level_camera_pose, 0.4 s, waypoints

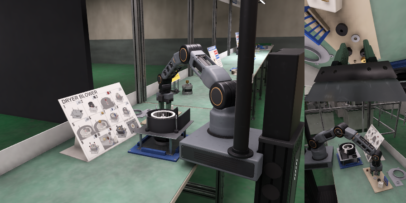R 64 485 1602, -1 100 1, 76 1 -65, 42. Base. Camera 550, -1 26 96, 100 3 0
R516621650499600501576501435042 B500500500

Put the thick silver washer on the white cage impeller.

R516632650
